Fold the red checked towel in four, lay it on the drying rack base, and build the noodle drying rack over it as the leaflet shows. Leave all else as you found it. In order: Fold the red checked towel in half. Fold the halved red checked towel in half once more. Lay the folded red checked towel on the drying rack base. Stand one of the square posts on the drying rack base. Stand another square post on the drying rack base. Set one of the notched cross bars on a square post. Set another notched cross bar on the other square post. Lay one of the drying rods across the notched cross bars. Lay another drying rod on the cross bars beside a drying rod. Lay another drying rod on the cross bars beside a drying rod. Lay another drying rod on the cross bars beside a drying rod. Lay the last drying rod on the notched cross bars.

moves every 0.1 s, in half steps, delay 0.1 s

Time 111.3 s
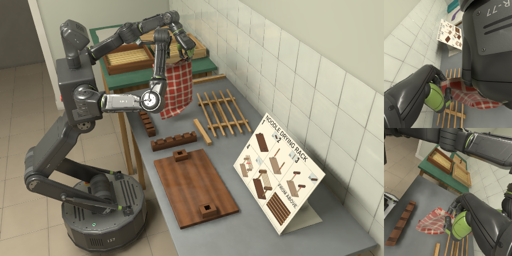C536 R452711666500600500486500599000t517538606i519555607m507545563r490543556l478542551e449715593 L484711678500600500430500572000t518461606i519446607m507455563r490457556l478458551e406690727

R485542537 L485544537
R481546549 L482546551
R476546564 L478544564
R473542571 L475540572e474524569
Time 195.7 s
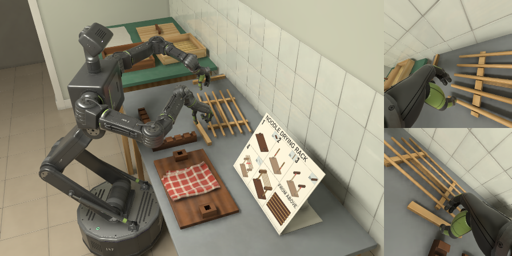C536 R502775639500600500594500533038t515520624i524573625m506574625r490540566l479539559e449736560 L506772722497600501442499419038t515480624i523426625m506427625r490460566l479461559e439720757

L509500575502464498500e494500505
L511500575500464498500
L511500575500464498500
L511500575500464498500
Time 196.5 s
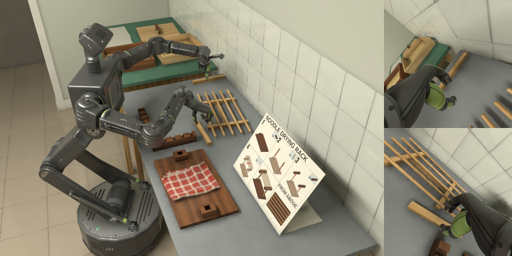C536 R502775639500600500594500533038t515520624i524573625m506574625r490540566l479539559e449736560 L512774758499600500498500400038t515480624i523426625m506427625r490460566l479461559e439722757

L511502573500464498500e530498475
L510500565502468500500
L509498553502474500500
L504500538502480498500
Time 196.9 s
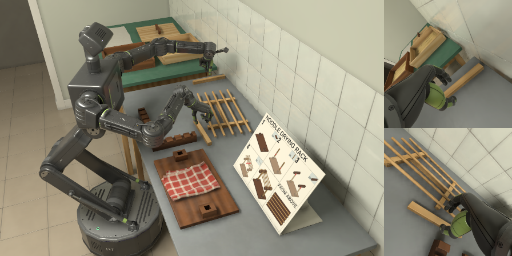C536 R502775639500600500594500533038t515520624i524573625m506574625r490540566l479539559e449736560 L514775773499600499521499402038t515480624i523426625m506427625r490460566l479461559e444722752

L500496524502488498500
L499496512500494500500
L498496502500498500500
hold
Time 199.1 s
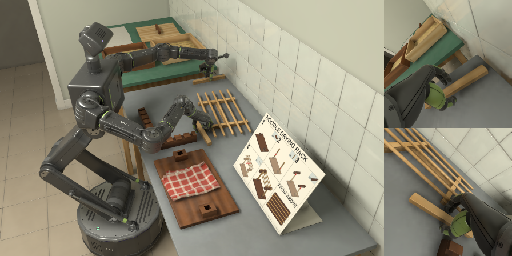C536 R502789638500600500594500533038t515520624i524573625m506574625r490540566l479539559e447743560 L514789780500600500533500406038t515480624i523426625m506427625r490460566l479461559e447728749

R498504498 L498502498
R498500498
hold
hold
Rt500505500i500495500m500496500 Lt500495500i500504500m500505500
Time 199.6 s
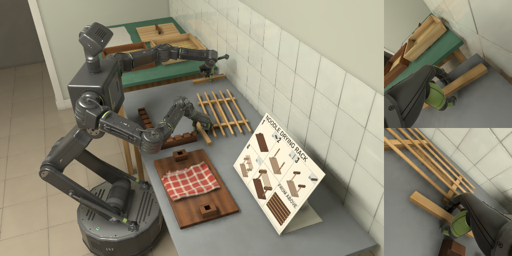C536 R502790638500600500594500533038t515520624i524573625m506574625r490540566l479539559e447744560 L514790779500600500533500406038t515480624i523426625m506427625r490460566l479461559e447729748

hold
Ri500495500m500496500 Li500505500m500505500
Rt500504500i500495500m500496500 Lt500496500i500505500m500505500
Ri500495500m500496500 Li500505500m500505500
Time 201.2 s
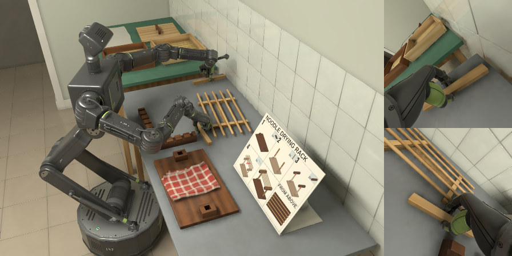C536 R502789638500600500594500533018t515529624i524561626m506562625r490540562l479539556e447744560 L515789780500600500533500406018t516471624i524438625m506438625r490460561l479460555e447729748

R498458498 L496458498
R498442498r500501497l500500498e513466505 L498442498r500499498l500499498
R498432498e512460503 L498430498e500466502
R498432498e511462505 L496430498
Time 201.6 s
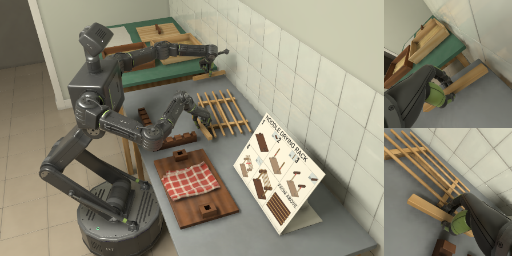C536 R502780638501600500594499533018t515529624i524561626m506563625r490541558l479540553e448740559 L515780780500600500533500406017t516471624i523438626m506439626r490459558l479460552e446726750

R498438498t502512497r500501498l500501498 L496438498m500506497r499499499l500499499
R498454498 L496454498
R498470500 L498468498
R500480500r499501499l500501499 L498480498t500489497r500499499
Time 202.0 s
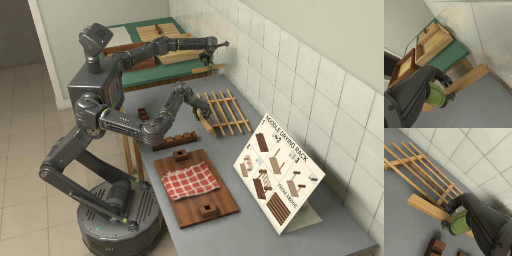C536 R502769638500600500594500533018t515529624i524561626m506563625r490542556l478541551e450733559 L514769780500600500533500406017t516471624i523438626m506439625r490458557l478458551e446720750

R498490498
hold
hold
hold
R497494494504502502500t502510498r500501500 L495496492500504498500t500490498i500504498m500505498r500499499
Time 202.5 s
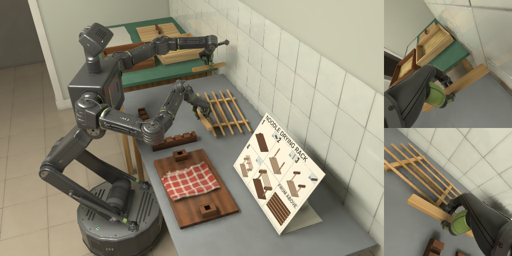C536 R502767638500600500594500533018t515529624i524561626m506563625r489542556l478542551e450732560 L514767780500600500533500406017t516471624i523438626m506439625r490458556l478458551e446719750

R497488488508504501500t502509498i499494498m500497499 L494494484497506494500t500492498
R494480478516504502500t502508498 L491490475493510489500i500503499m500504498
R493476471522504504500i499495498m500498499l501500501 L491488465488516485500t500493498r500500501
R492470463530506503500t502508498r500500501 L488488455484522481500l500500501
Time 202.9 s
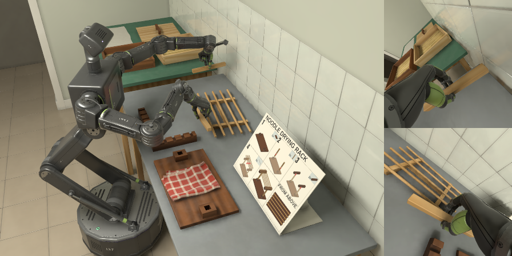C536 R502765637499600506595499531018t515529625i524561626m507563625r490543556l478542551e448733556 L514767777504600497529496404018t515472624i524438625m506439625r490457556l478458551e442719754

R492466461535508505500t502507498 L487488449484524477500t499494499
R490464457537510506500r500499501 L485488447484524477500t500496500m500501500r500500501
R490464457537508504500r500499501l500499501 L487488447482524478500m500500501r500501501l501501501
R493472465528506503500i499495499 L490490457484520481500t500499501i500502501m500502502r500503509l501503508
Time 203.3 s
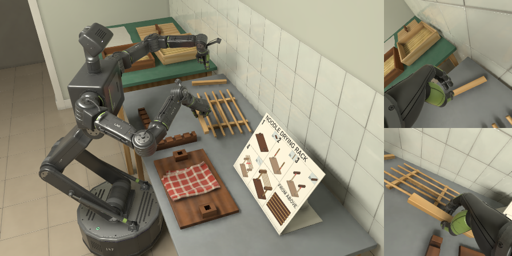C536 R501759630497596527596496526018t516529624i524561625m507563625r490543557l478542552e441737544 L512765767516598486513484402009t515466623i523441625m506443624r490457557l478458552e431720763

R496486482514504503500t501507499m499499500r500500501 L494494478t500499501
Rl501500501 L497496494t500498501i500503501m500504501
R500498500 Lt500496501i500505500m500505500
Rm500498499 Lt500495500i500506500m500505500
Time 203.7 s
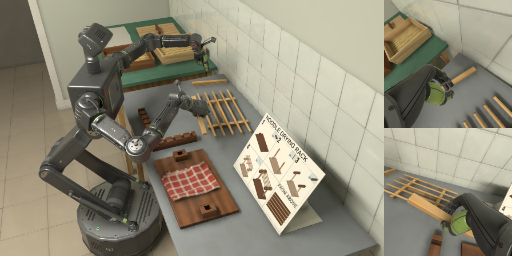C536 R499755625497590543598494521019t515529625i524562626m506563625r490542558l478541553e437739539 L511764760524594476500475403005t515464624i523443626m506445626r490460566l479461559e426721766

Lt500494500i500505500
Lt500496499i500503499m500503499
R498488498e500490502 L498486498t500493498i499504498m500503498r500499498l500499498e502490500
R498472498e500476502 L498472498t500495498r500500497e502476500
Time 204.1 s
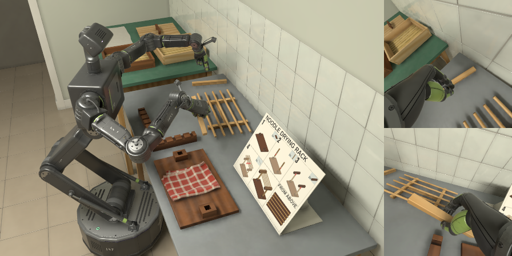C536 R499755625496590543598494521019t515529625i524561626m506563625r490542558l479541553e437739539 L511764760524594475500475403000t515459625i524449626m506449626r490460566l479461560e426720766

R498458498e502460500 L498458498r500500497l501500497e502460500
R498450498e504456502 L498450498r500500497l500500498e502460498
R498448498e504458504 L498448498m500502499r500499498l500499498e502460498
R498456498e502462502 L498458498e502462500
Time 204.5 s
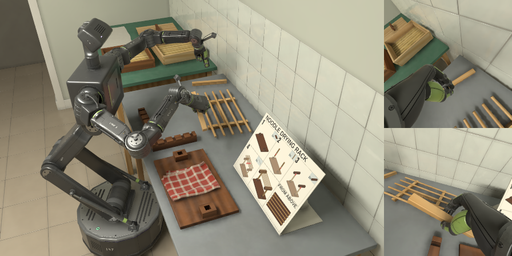C536 R500747625497590543598494521019t515529625i524561626m506563625r490542558l479541553e437731539 L511756760524594475500475403000t515458624i523449625m506450625r490460562l479461556e426713766

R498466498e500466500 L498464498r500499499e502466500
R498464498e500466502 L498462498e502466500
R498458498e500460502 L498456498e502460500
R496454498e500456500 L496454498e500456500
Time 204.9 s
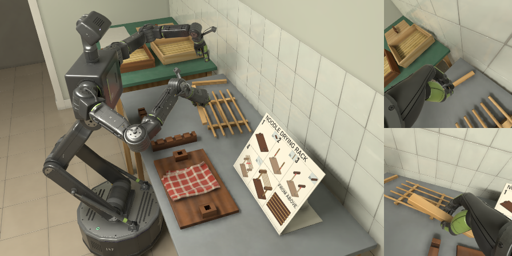C536 R500738625496590543598494521019t515529625i524561626m506563625r490542558l479541553e437723539 L512747760524594475500475403000t515458624i523449625m506450625r490459561l478460555e426705766

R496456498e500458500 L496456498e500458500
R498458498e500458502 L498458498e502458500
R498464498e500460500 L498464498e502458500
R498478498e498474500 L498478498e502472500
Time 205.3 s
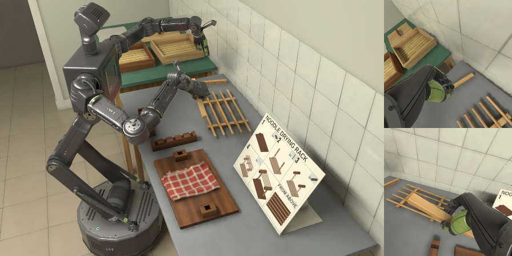C536 R499730626496590543598494521019t515529625i524561626m506563625r490542558l479541553e437714539 L511739760524594475500475403000t515458624i523449625m506450625r490459561l478460555e426696766

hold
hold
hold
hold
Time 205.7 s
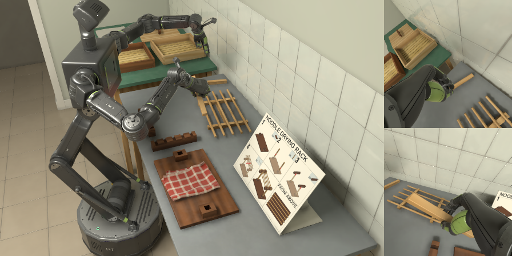C536 R500727626496590543598494521019t515529625i524561626m506563625r490542558l479541553e437711539 L511736760524594476500475403000t515458624i523449625m506450625r490459561l478460555e426692766

hold
L498504500502500502500t500497499i500501500m500500499
L500518502504498504500t500506500i501492501m500492500r500500502l500501501
L503536506507498507500t500517501i502483501m500482501l501501503
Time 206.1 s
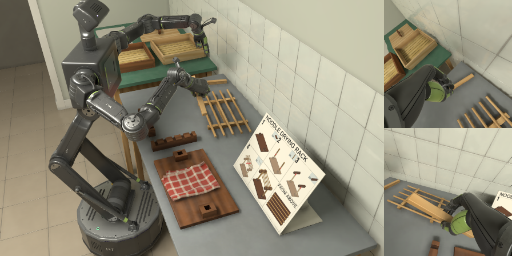C536 R499727626496590543598494521019t515529625i524561626m506563625r490542558l479541553e437711539 L511736760523594476500475403000t515458624i524449625m506449625r490459561l478460555e426693766

L507552511511496511500t500521501i501479500m500479501l501501504
L510570515513496513500t500515500i499485499r500500502
L510584515515496515500
L508590517518494516500i499498500r500500502
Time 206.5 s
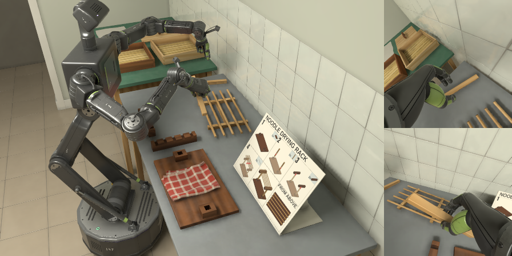C536 R500727626496590543598494521019t515529625i524561626m506563625r490542558l479541553e437711539 L513746763518597482504481402030t515476625i525431626m506430626r490459563l479461559e431696763

L510586517518494516500e550528459
L508576515515494515500r500501501e544524459
L507560511511496511500
L503540508509498509500r500501501
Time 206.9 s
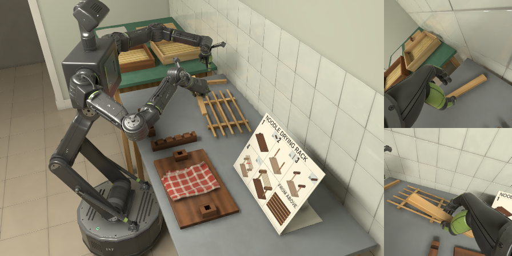C536 R500727626497590543598494521019t515529625i524561626m506563625r490542558l479541553e437711539 L515767768505600496510495401038t515480624i524427626m506427626r490459565l479461560e440702755

L501524506507498505500
L498510502
hold
hold
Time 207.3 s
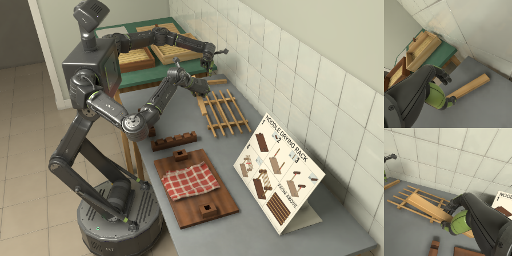C536 R500727626496590543598494521019t515529625i524561626m506563625r490542558l479541553e437711539 L515774770500600500511500401038t515480624i524427626m506427626r490460566l479461560e444705751

L496504498
L496512498
L496522500
L494530503
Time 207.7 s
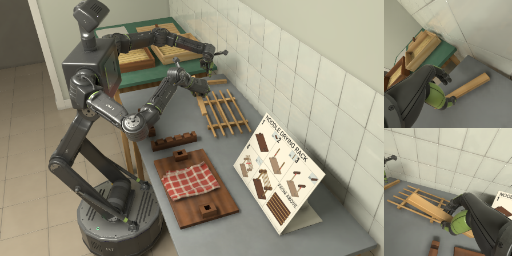C536 R500727626496590543598494521019t515529625i524561626m506563625r490542558l479541553e437711539 L515776770500600500511500401038t515480624i524427626m506427626r490460566l479461560e444706751

L494536503
L494536501
L496532500
L498528498
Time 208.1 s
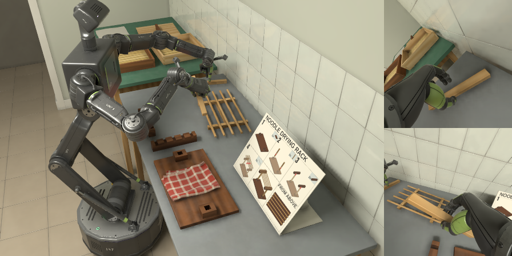C536 R500727626496590543598494521019t515529625i524561626m506563625r490542558l479541553e437711539 L514785771500600500511500401038t515480624i524427626m506427626r490460566l479461560e444710749

Rt500506498m500499500 L498524498
L496518498
L498510498
L498506498
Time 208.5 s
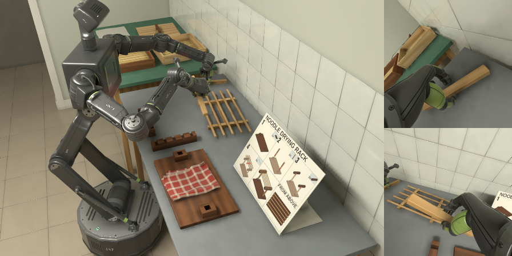C536 R500727626496590543598494521019t514529624i524561626m506563626r490542558l479541553e437711539 L514790771500600500511500401038t515480624i524427626m506427626r490460566l479461560e445713747

hold
hold
hold
Rt502507499 L498496498t500497499i500502499m500502499
L498498498t500492499i500504500m500504499r500500498l500500498
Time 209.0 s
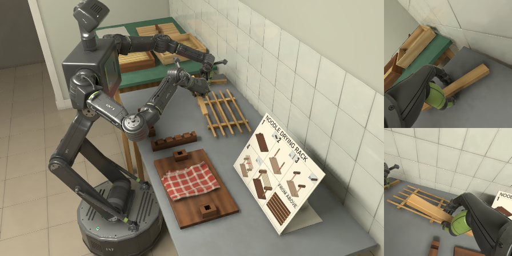C536 R500727626496590543598494521019t514529624i524561626m506563626r490542558l479541553e437711539 L514791771500600500511500401038t515480624i524427626m506427626r490460566l479461560e445713747

Lt500496500i500505500m500505500r499500500l499500500
Lt500497500m500504500l500500501
Lt500498500i500505500m500505500r500500501l500500501
Lt500497500i500505500m500505500
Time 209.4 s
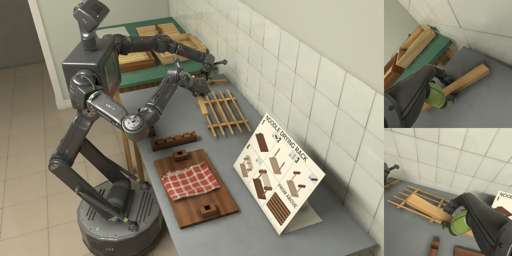C536 R500727626496590543598494521019t514529625i524561626m506563626r490542558l479541553e437711539 L514791771500600500511500401027t515474624i524432625m506432625r490460566l478461560e445714747

Li500505500m500505500
Lt500497500i500505500m500505500
Lt500499500i500505500m500505500
Li500501500m500501500
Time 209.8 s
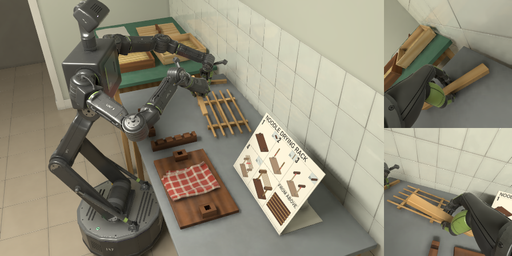C536 R500727626496590543598494521019t514529625i524561626m506563626r490542558l479541553e437711539 L514791771500600500511500401020t515472624i524437626m506437625r490460566l478461560e445714747

Lt500494499i500501499m500501499r500500499l501500499
Lt501489497i499503498m500503498r500500497l501500497
Lt501488497i499505498m500505498
Lr500500497l501500497
L498488498i499506499m499506498r500500497
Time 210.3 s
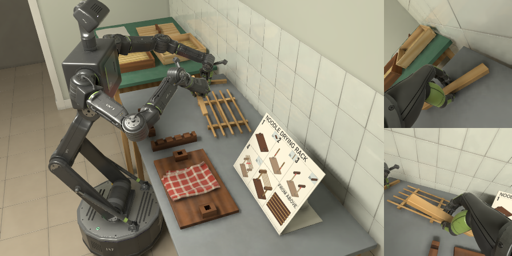C536 R500727626496590543598494521019t514529625i524561626m506563626r490542558l479541553e437711539 L514791771500600500511500401018t515471624i524438625m507438625r490460564l479461558e445714747

L498478498r500500497l500500498
L496462498r500500497l500500498
L496450498e497472512
L498436498r500499497l500499498
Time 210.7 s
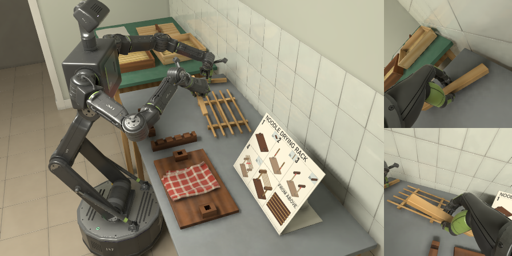C536 R500727626496590543598494521019t514529625i524561626m506563626r490542558l479541553e437711539 L514788771500600500511500401018t515471624i523438626m506438625r490460560l479461555e445712748

L498428498
L496434498
L496444498r499499499l500499499
L498460498
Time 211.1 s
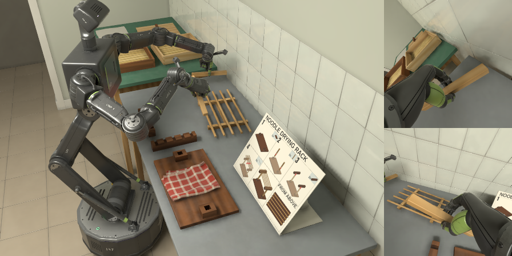C536 R500727626496590543598494521019t514529625i524561626m506563626r490542558l479541553e437711539 L514774771500600500511500401018t515471624i523438626m506438625r491459557l479460553e443705752

L498472498
L498486498r500499499l500499499
hold
L498496498
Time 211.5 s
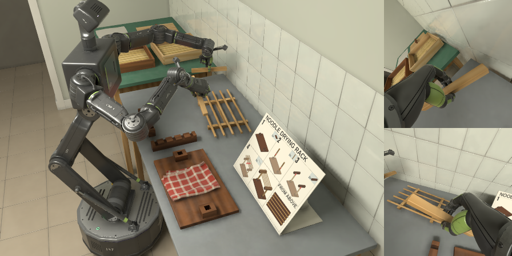C536 R500727626496590543598494521019t514529625i524561626m506563626r490542558l479541553e437711539 L514769771500600500511500401018t515471624i523438626m506438625r490459557l478459552e442703753

L498496498500502500500
hold
hold
hold
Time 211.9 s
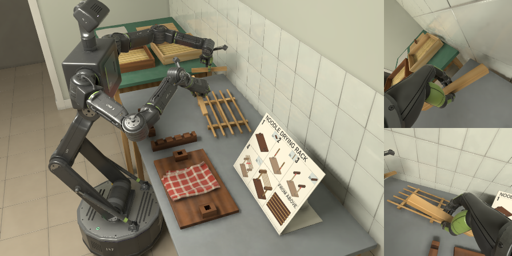C536 R500727626496590543598494521019t514529625i524561626m506563626r490542558l479541553e437711539 L514769771500600500510500401018t515471624i523438626m506438625r490458556l478458551e442703753

B500496502
B499490505
B498482508
B498474511
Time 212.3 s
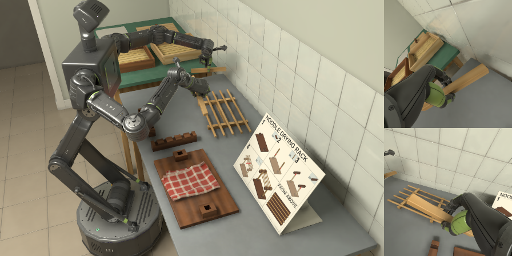C536 R499727625496591542597494522019t514529625i524561626m506563626r490542558l479541553e437711538 L513769770500600500512500401018t515471624i523438626m506438625r490458556l478458551e441703752

B497467514
B497461517
B496455520
B496449523
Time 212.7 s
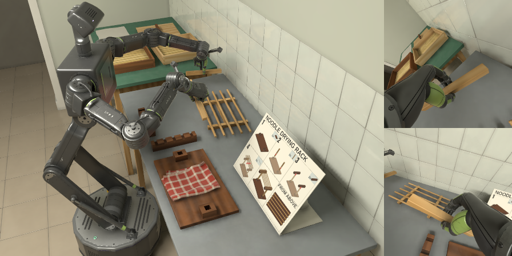C536 R497727615494590542596494526019t514529625i524561626m506563626r490542558l479541553e439711527 L504768761500600500516500401018t515471624i523438626m506438625r490458556l478458551e434703741

B496445525
B496441526
B496437527
Rt503507498 Lt500489497m500505498r500499500 B496434529
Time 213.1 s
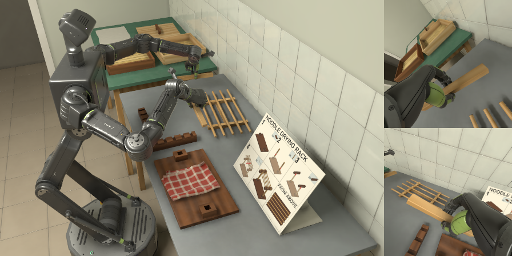C536 R495727600491590542594494534019t514529625i524561626m506563626r490542558l479541553e444711509 L491769746500600500523500403018t515471624i523438626m506438625r490458556l478458551e423703722

B495432531
B495430531
B495430531
B495430531
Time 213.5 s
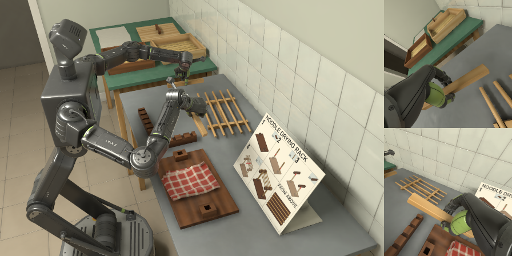C536 R494727582487590541591494542019t515529624i524561626m506563626r490542558l479541553e451711487 L476769727500600500532500405018t515471624i523439626m506438625r490457556l478458551e411703697

B495432531
B496434529
B496436528
B496440527
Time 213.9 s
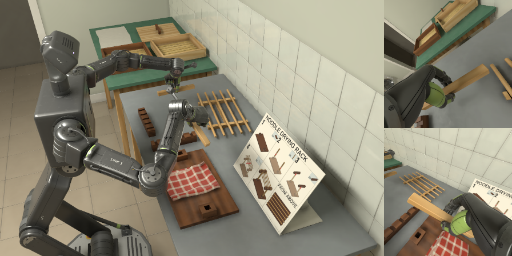C536 R495727564483590539586494550019t515529624i524561626m506563626r490542558l479541553e461711465 L464768707500600500541500409018t515471624i523439626m506438625r490457556l478458551e402703671

Rt501506499 B496444525
B496449522
B496454520
B497461518
